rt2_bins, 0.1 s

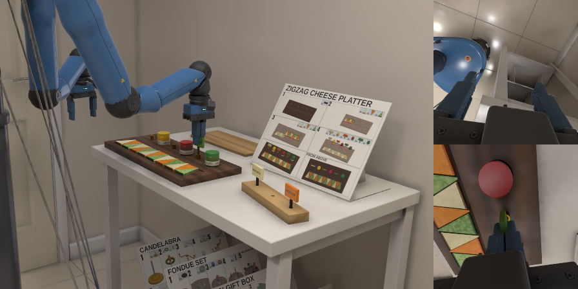R 516 -37 86, 0 0 -100, 99 17 0, 7. L 252 462 92, 0 0 -100, 94 34 0, 85. Base. Camera -188 -1522 520, 45 86 -26, 89 -46 2

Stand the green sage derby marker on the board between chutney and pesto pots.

0 128 128 127 128 128 128 244 128 128 128 128 128 128 25 128 128 128
